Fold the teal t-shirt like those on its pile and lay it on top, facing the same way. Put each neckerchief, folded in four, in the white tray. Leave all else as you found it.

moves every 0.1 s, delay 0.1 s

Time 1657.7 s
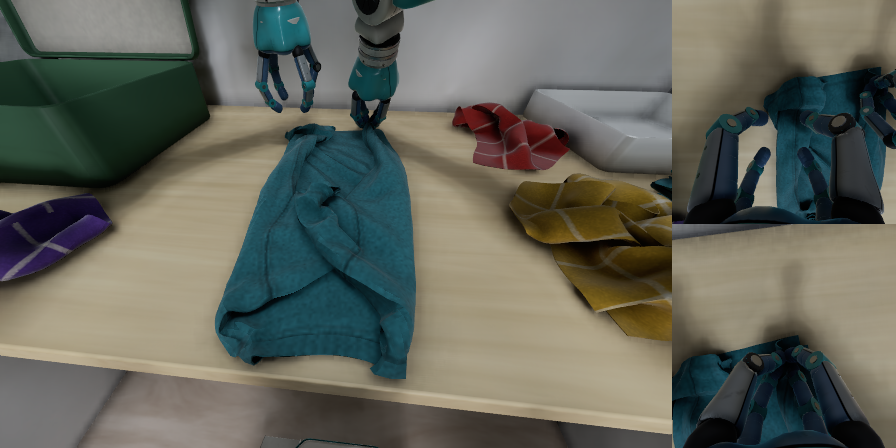C542 R517543375502591542557533425000t500494623i510500624m500508626r493500623e551479290 L484529365505598517577486562050t500532624i532500624m500468623r468500623e429480305 E505542

hold
hold
hold
Ri460500464m500461460r536500467 L501497493t500497500i497500500m500503500r503500500
Rt500519485i469500475m500471473r527500478 L502495487499500501500t500494498i493500498m500507498r506500498
Rt500497496i494500492m500496490r503500494 L502494480498500501500t500497500i498500500m500502500r502500500
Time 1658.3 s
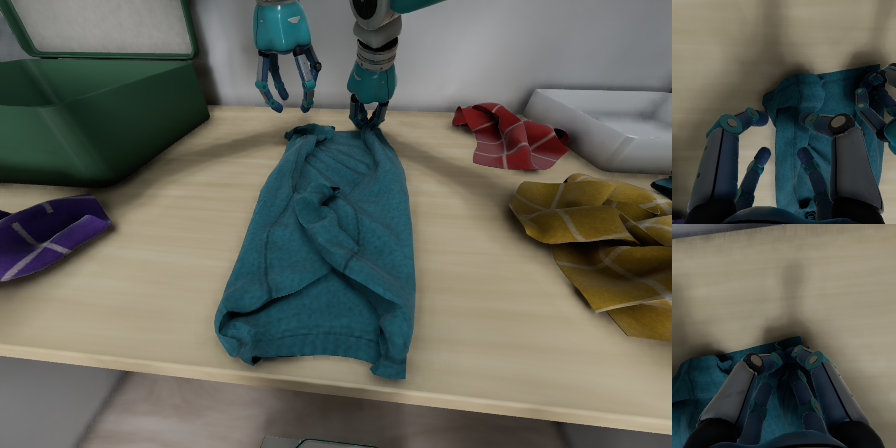C542 R517543375502591542557534425000t500494623i510500624m500508626r493500623e550479290 L484528363505598517577486562047t500530624i530500623m500470623r470500623e428481305 E505542

Rt500479500i516500499m500518497r481500500 L503493474498500501500
Rt500479501i521500500m500522499r476500502 L503493469498500501500r499500501
Rt500478501i522500501m500524500r474500503 L504493466497500501500
Rt500491500i511500501m500512501r488500501 L505494465497500501500
Rt500497500m500504500r497500500 L505496465497500502500t500496500i496500500m500504500r504500500
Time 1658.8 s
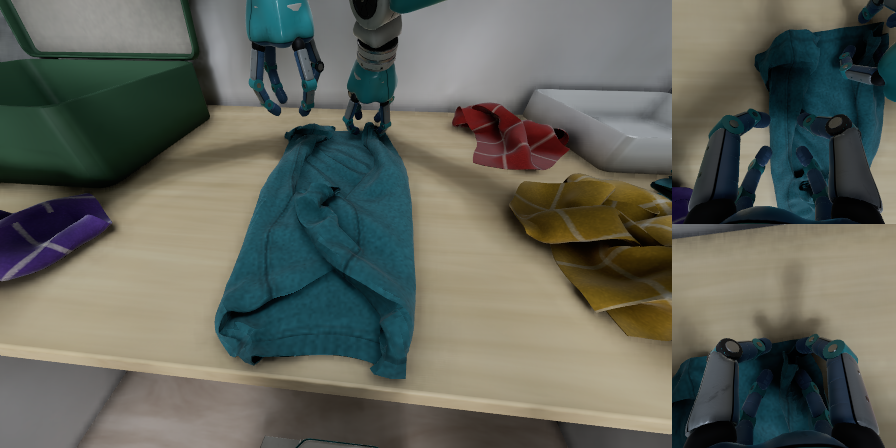C542 R517543375502591542557534425045t500471623i529500623m500529622r470500623e550479290 L486525347503599513577490562043t500528624i529500623m500471623r471500623e422482305 E505542

Rm500499501 L504497465497500501500t500493498i492500498m500508498r508500498
Ri499500500 L505498465497500501500t500497500i496500500m500503500r503500500
L505499465496500501500t500494498i492500497m500508497r508500497e496498500
L505500465496500500500t500501501i501500501m500499501r499500501e495497500
L505499466496500500500e496493501
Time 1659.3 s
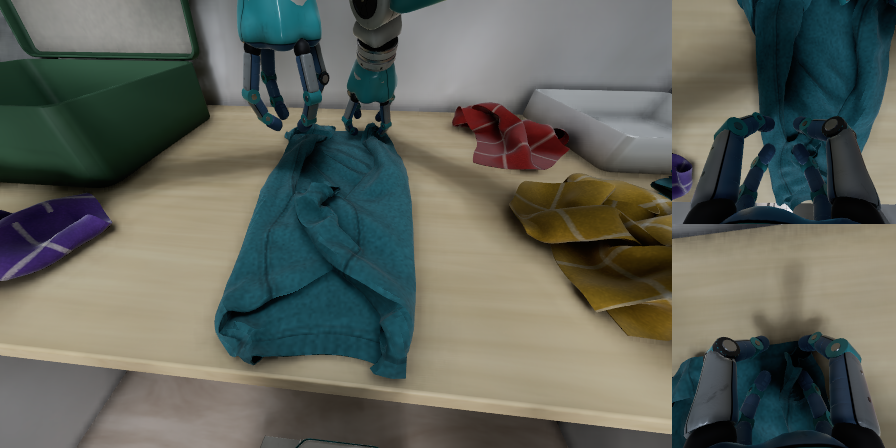C542 R517543375502591542557534425046t500470623i530500623m500529623r470500623e550479290 L488525328500600507578495563030t500522622i521500622m500478622r478500622e419483304 E505542

L505500466496500500500e498494501
L504501468497500500500
R501499499 L504502471497500501500t500501500i501500500
L503502477497500501500
L503501484e501497501
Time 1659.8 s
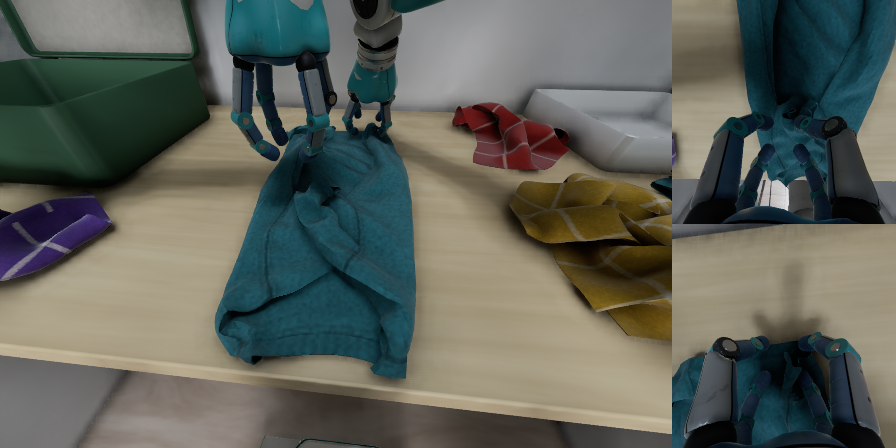C542 R517543375502591542557534425046t500470623i530500623m500529623r470500623e550479290 L490526311500600501578500563035t500524624i524500623m500476623r475500623e418482304 E505542

L501500492
Rm500501500 L500499497
hold
hold
L501501501500502500500t500496500i496500500m500504500r504500500
L501504503500505500500t500493498i491500497m500509497r509500497
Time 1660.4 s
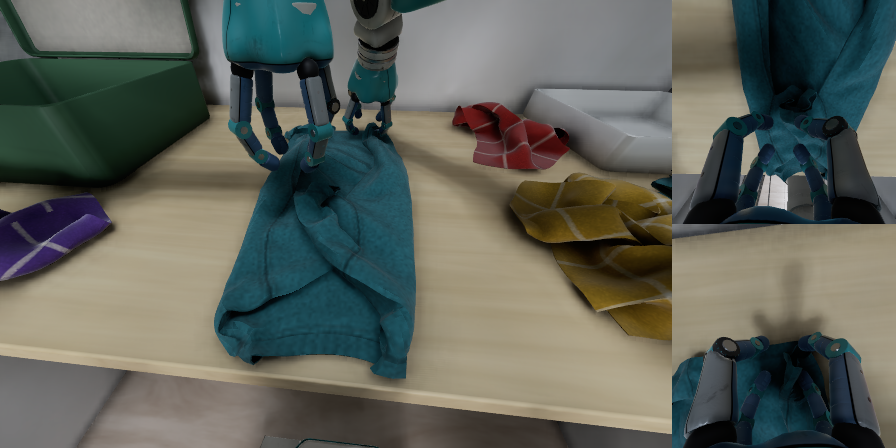C542 R517543375502591542557534425046t500470623i530500623m500529623r470500623e550479290 L490526308500600500578500563036t500525624i525500623m500476623r475500623e419481304 E505542

L502507504500509500500t500497500i497500500m500503500r503500500
L502510505500511500500t500493498i491500497m500509497r509500497
L502513505500513500500t500501500i502500501m500498501r498500501
L502514505500513500500i502500501
L501514503500509499500t500503501
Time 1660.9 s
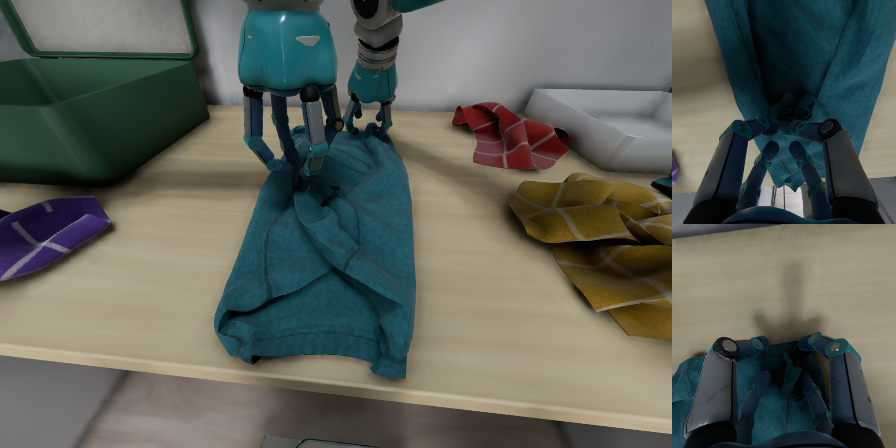C542 R517543375502591542557534425046t500470623i530500623m500529623r470500623e550479290 L491532311499600500587501549020t500518622i517500622m500483622r483500622e420483304 E505542

L500515502500504500500
L500514501
Rm500501500 L500512500
L500510499
L500506499
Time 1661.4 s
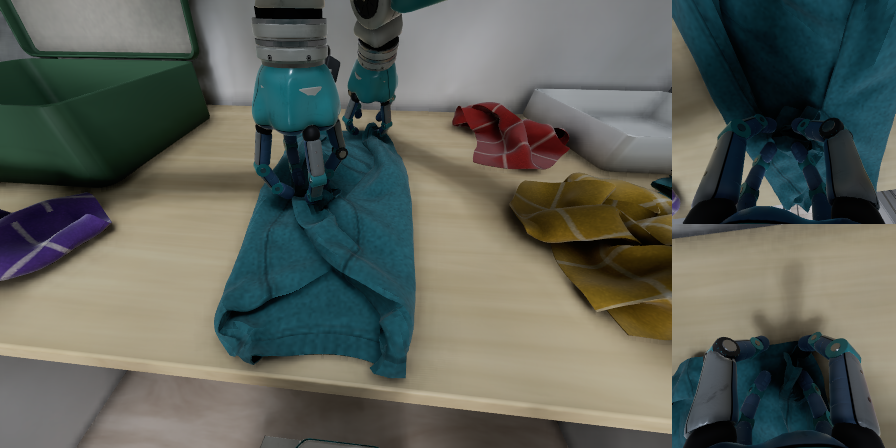C542 R517543375502591542557534425046t500470623i530500623m500529623r470500623e550479290 L492540312499600500591501541027t500521623i520500623m500479623r479500623e420487303 E505542

Rm500501501 L500502499
hold
Rm500501501
hold
Lt500496500i496500500m500504500r504500500
Rm500501500 Lt500495500i495500500
Lt500495500i495500500m500505500r505500500
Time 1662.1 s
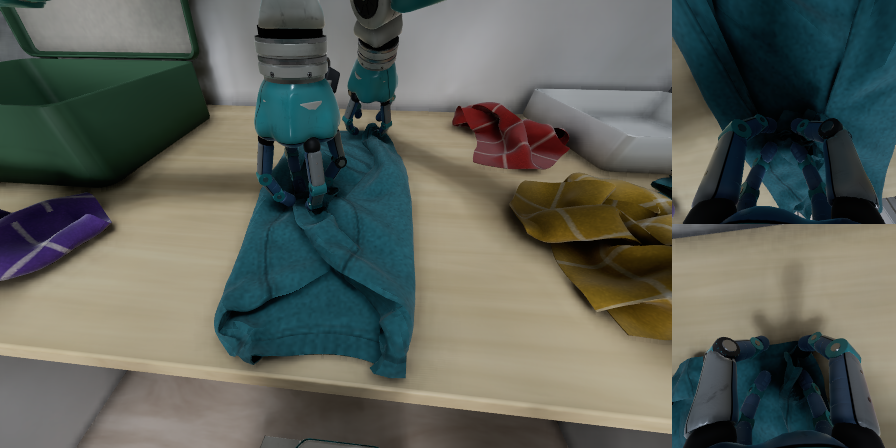C542 R517543375502591542557534425047t500470623i530500623m500530624r470500623e550479290 L492542312500600500591500541024t500519623i519500623m500481623r481500623e420488303 E505542

Lt500495500i495500500m500505500r505500500
L500499499t500495500i495500500m500505500r505500500
Lt500495500i495500500m500505500r505500500
Lt500495500i494500500m500505500r505500500
Lt500495500i494500500m500505500r505500500
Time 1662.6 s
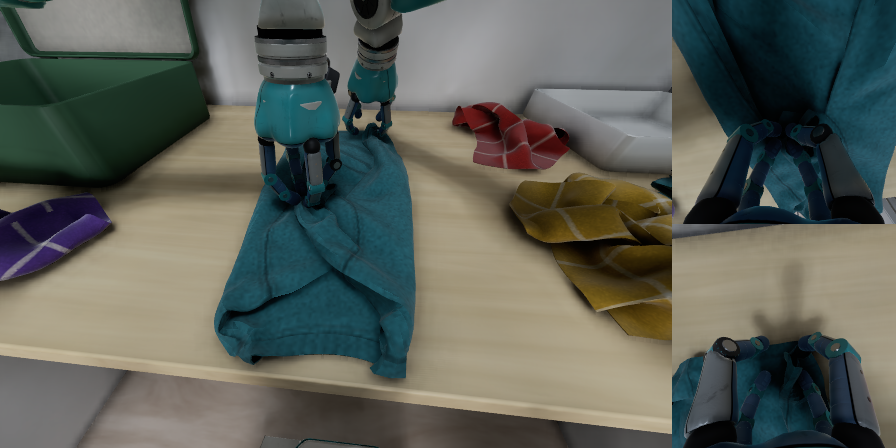C542 R517543375502591542557534425046t500470623i530500623m500530623r470500623e550479290 L492542312500600500591500541010t500511623i512500624m500487623r487500623e420488303 E505542

Lt500495500i494500500m500505500r506500500
Lt500495500i494500500m500506500r506500500
Lt500493499i492500501m500506499r507500499
Lt500492498i491500500m500509500r510500500
Rm500502499 Lt500496498i491500499m500510500r508500500
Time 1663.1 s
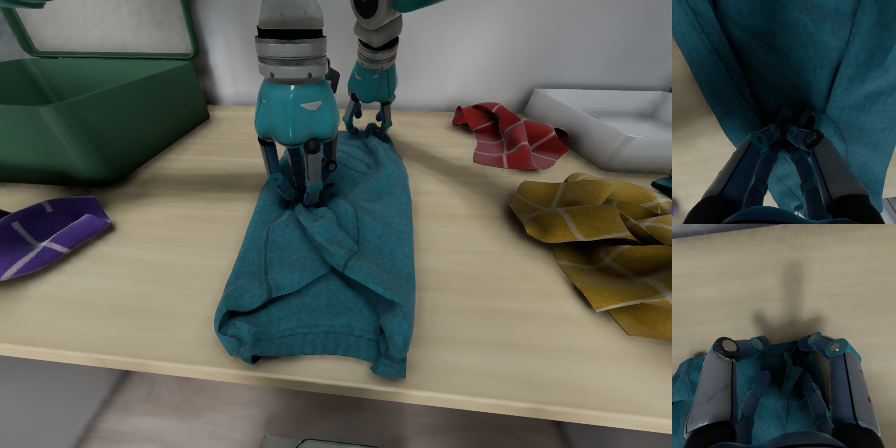C542 R517543375502591542557534425046t500470623i530500623m500530623r470500623e550479290 L492542312500600500591500541003t500508626i507500627m500491625r490500626e420488303 E505542

Lt500495497m500510499r507500496
Lt500483491i476500487m500521485r526500486
Rm500501500 Lt500473482i461500470m500534468r539500470
Lt500468474i454500455m500540454r545500457
Rm500500501 Li454500456m500538458
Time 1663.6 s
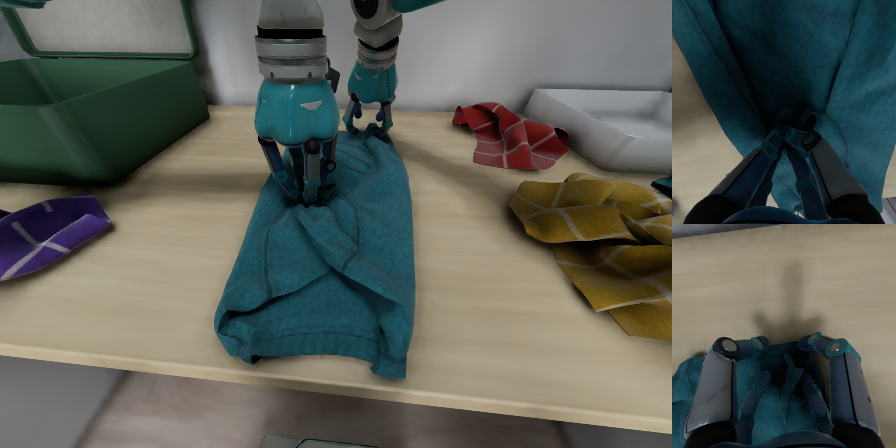C542 R517543375502591542557534425048t500470623i530500623m500531622r470500623e550479290 L492542312500600500591500541000t500506625i505500627m500497624r493500627e420488303 E505542

Lm500535463
hold
hold
hold
L500500499
Rm500500501
hold
Rm500499500
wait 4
L499495499
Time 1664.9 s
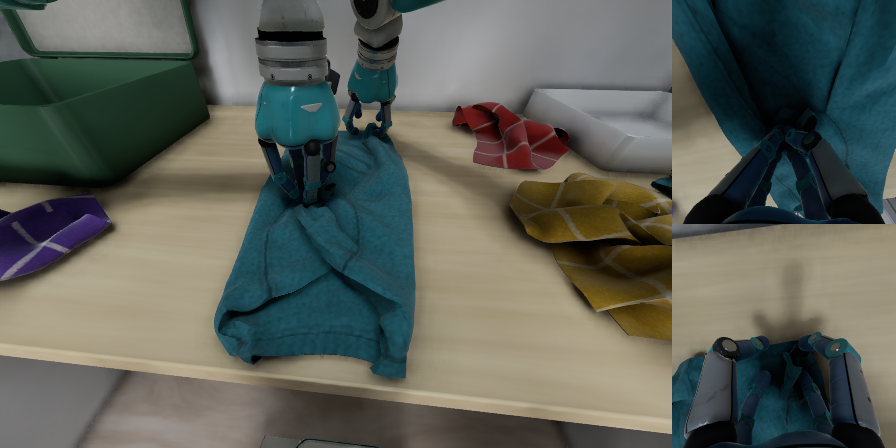C542 R517543375502591542557534425046t500470623i530500623m500529623r470500623e550479290 L492542312500600500591500541000t500505625i505500627m500498623r493500627e420488303 E505542

L499492499
L499490497
Rm500501500 L499489496
L497490494
L495493491
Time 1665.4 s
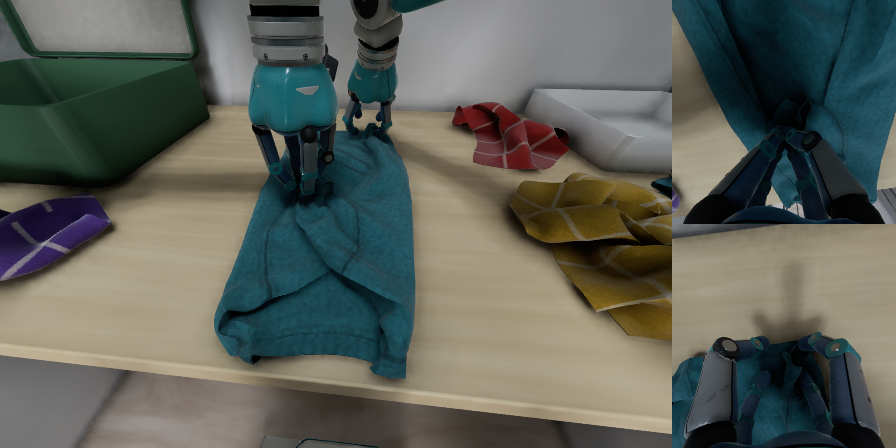C542 R517543375502591542557534425046t500470623i530500623m500529623r470500623e550479290 L491538311500600500591500541000t500505625i505500627m500498623r493500627e419486303 E505542

L493495489
L492496487
L492498486
L493500487
L494502489
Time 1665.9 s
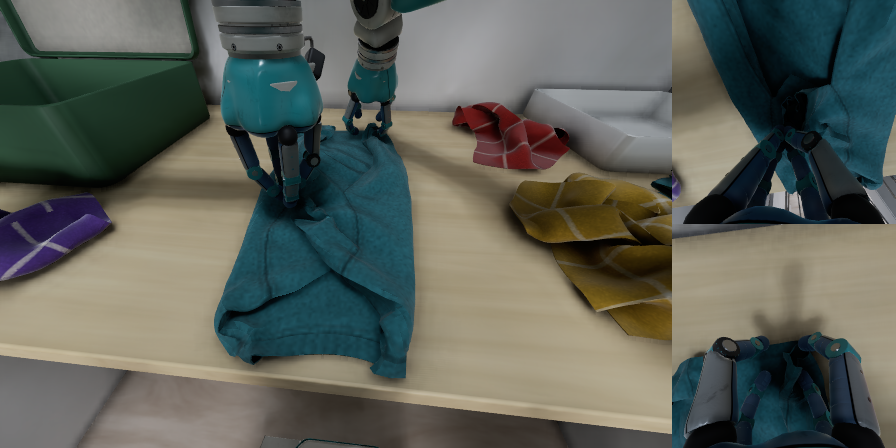C542 R517543375502591542557534425046t500470623i530500623m500530623r470500623e550479290 L487537305500600500591500541000t500505625i505500627m500498623r493500627e415486303 E505542

L495504490
L496504492
L497503494
hold
hold
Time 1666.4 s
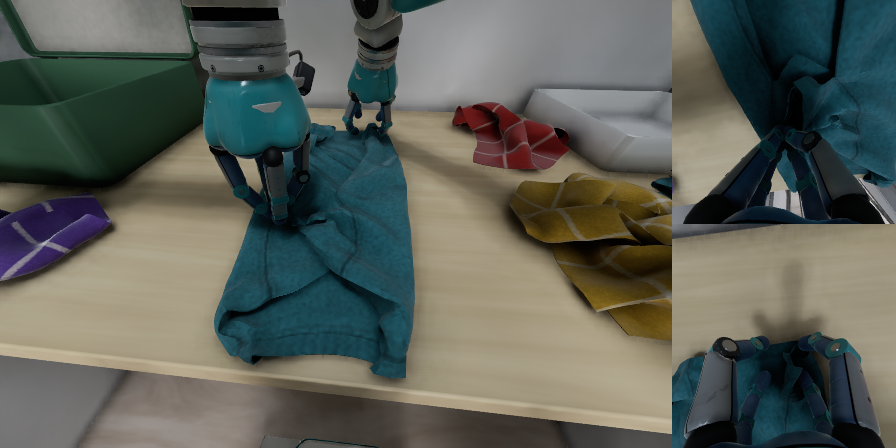C542 R517543375502591542557534425046t500470623i530500623m500530623r470500623e550479290 L485539301500600500591500541000t500505625i505500627m500498623r493500627e413488302 E505542

hold
L500500499
L499501498
L498502497
L497502497
L498503497
L498503497
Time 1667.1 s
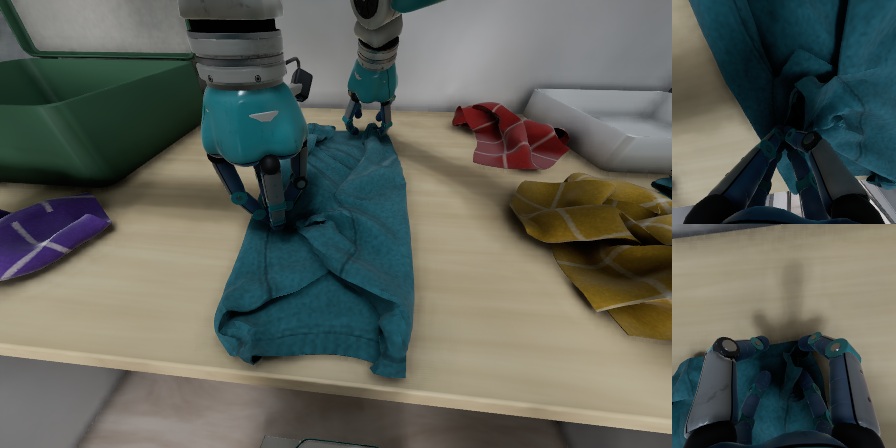C542 R517543375502591542557534425046t500470623i530500623m500530623r470500623e550479290 L484541300500600500591500541000t500505625i505500627m500498623r493500627e412489301 E505542

L498502498
L498501498
hold
L500500499
hold
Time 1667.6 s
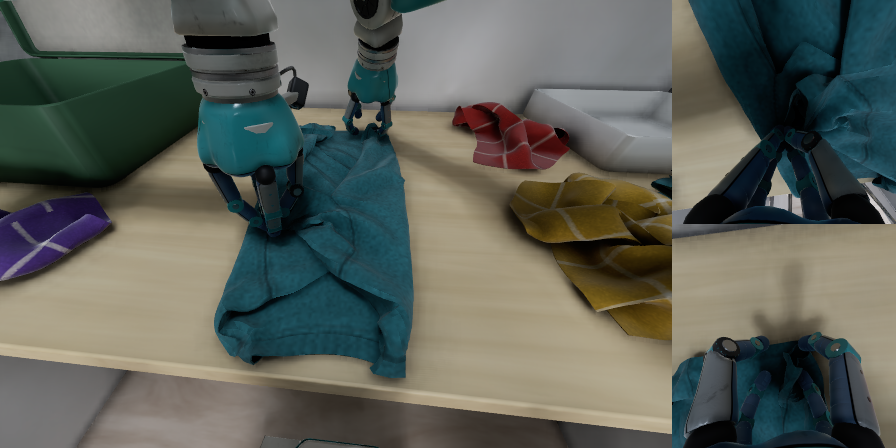C542 R517543375502591542557534425046t500470623i530500623m500530623r470500623e550479290 L483542299500600500591500541000t500505625i505500627m500498623r493500627e411489301 E505542

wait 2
Lt500473478i459500463m500531469r540500464
Lt500491491i478500482m500511488r518500485
Rm500501500 Lt500515499i504500493m500484499r491500495
Lt500520500i522500498m500474501r476500499
Lt500524500i527500498m500476502r476500497
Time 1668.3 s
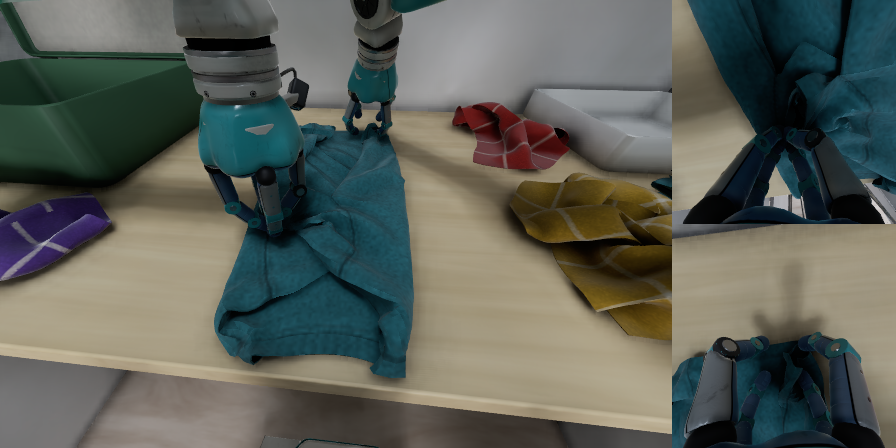C542 R517543375502591542557534425046t500470623i530500623m500530623r470500623e550479290 L483542299500600500591500541000t500507622i506500625m500495621r492500624e411490301 E505542

Lt500515500i520500500r482500500
Lt500506499i509500499r494500499
hold
Lt500499500m500499500
Lt500498500i496500499m500504499r503500499
Lt500494499i490500497m500510497r508500498
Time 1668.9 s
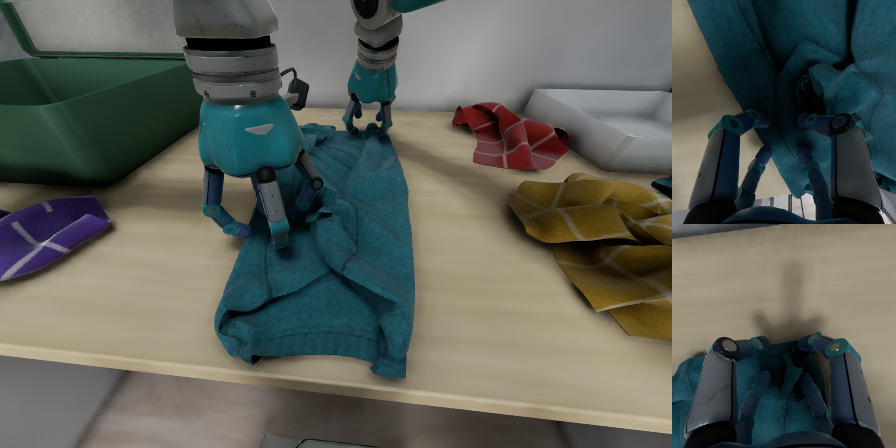C542 R517543375502591542557534425047t500470623i530500623m500530623r470500623e550479290 L483542299500600500591500541044t500529623i529500623m500471623r471500623e411490301 E505542

Lt500491497i485500495m500515495r514500496
Lt500493498i489500497m500511497r510500497
Lt500505502i508500503m500492503r494500503
R500498499 L500496499t500508503i513500504m500487504r489500504
R500496499 L500489499
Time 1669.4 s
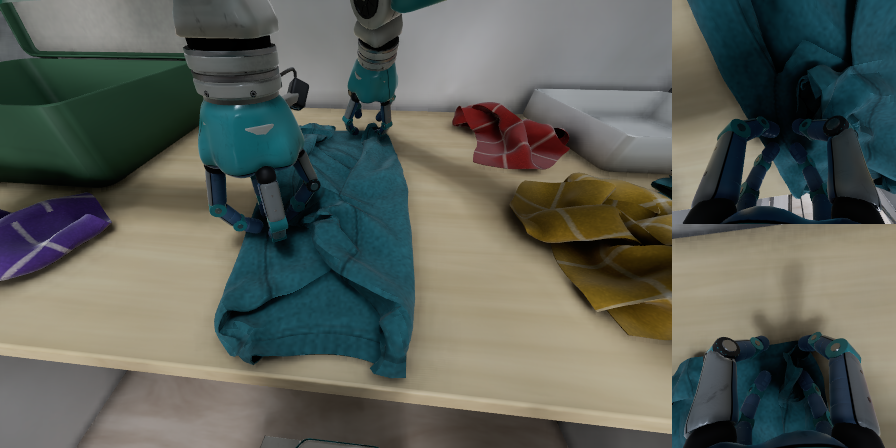C542 R517543375502591542557534425047t500470623i530500623m500530623r470500623e550479290 L483542299500600500591500541026t500522621i517500620m500482620r481500620e411490301 E505542

R500494499 L500482500t500504501i507500501m500493501r494500501
R500492499 L500478502501500500500t500502500r497500500
R500490498m500499500 L500476506501499499500
R500489498 L500477516502497499500
R500489497 L500479527504495500500
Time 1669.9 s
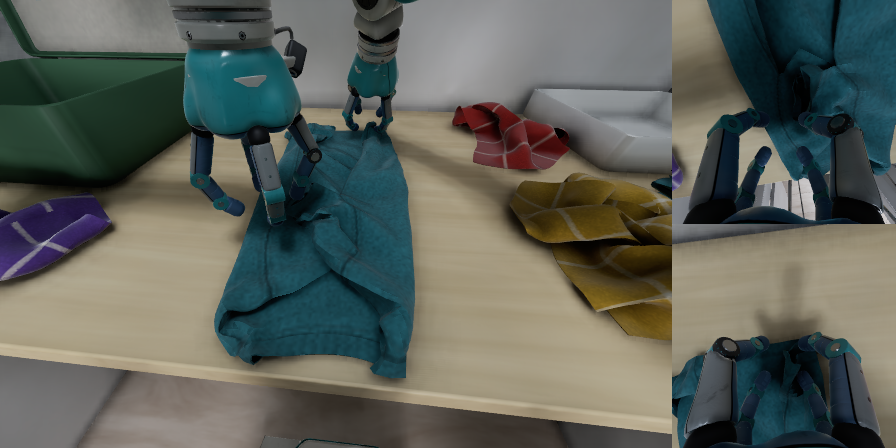C542 R517540375502591542557534425047t500470623i530500623m500530623r470500623e553478291 L484534301500600501591499542047t500530623i530500623m500470623r470500623e411485302 E505542

R500489497499500500500 L500483534504495500500
R500489497 L500487537504495499500t500502500i502500500m500499500r499500500
R500489496498499500500 L500493536504495499500
R502489495498498499500 L500496534504495499500t500501500i501500500m500499500r499500500
R503489494498498499500 L501497534503495498500
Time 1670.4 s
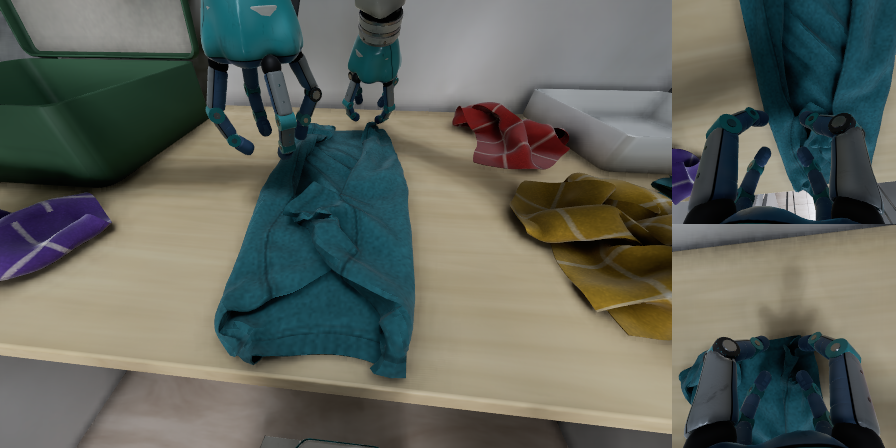C542 R517535373502591541557532425046t500470623i530500623m500529623r470500623e556474292 L484526319501600507586495550049t500532623i531500623m500469623r469500623e412478304 E505542

R502490493497499500500 L501498535503495497500
R502492493497499500500 L501498534504495498500
R502493493497498499500 L501498535504494498500
R503493493497497499500 L501498535504494498500
R503494493497497499500 L501498534503495498500
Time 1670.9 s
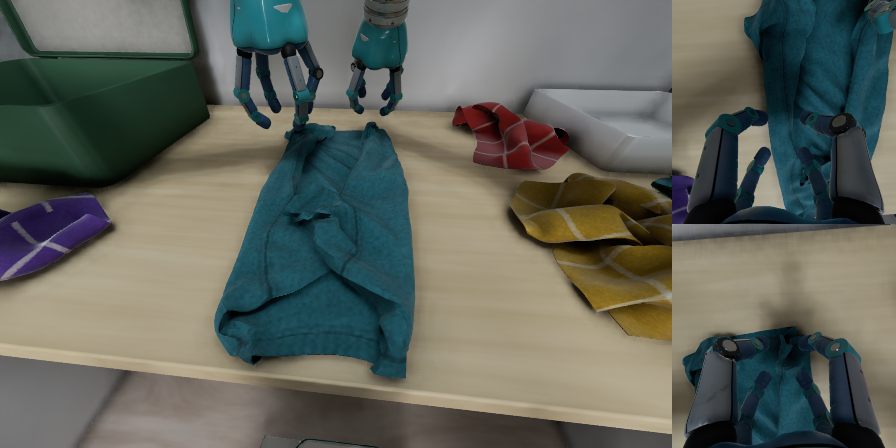C542 R518531370502593536560528425046t500470623i530500623m500529623r470500623e560471293 L485526339504599513581489558049t500532623i532500623m500469623r469500623e415477305 E505542

R503495492497498499500 L501500534503497499500
R503496492496498500500 L502502533503499499500
R503497492496499500500 L501505530503499499500
R502499492497500500500 L501506525
R502499494498500500500 L501505518502500500500
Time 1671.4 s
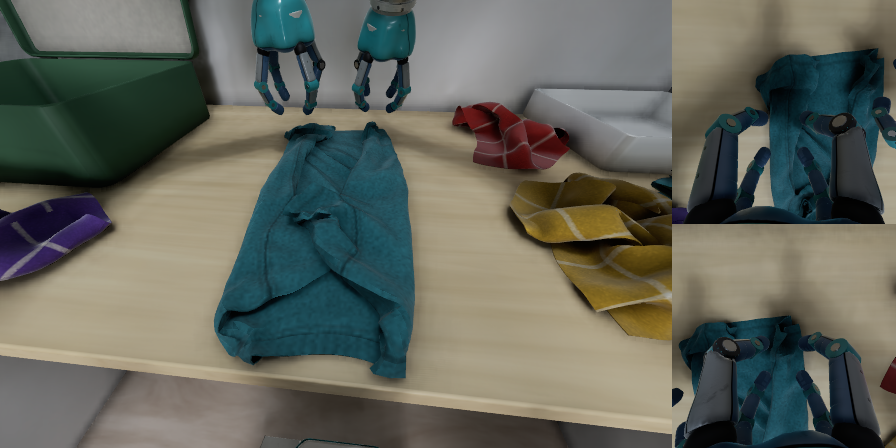C542 R520529366501595530563522426046t500470623i530500623m500529623r470500623e564470293 L485527358505598518577485562049t500532623i532500623m500469623r469500623e424476306 E505542

R502498496498500500500 L501503512
R500498497
hold
hold
hold
